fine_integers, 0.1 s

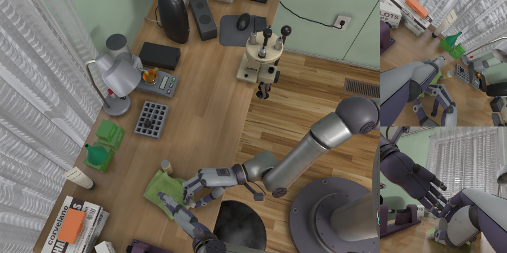R 728 148 56, 58 62 -54, 73 -10 67, 25, tips 17 31 137, 24 73 138, 6 72 138, -11 28 72. L 718 125 134, -8 -96 -26, -86 -6 50, 34, tips 61 -114 82, 33 -159 105, 6 -170 111, -22 -160 106. Camera 632 315 1025, 14 -39 -91, -98 -18 -7
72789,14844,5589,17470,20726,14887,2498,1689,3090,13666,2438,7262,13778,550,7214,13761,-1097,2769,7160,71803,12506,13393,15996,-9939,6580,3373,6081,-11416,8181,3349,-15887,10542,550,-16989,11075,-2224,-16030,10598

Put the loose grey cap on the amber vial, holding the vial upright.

72803,14851,5577,17470,20727,14887,1049,1781,4379,13344,2390,6646,13610,550,6624,13577,-1086,2732,7226,71989,12471,12170,15549,-9830,6738,3362,6090,-11410,8184,3381,-15842,10587,550,-16940,11127,-2246,-16122,10493
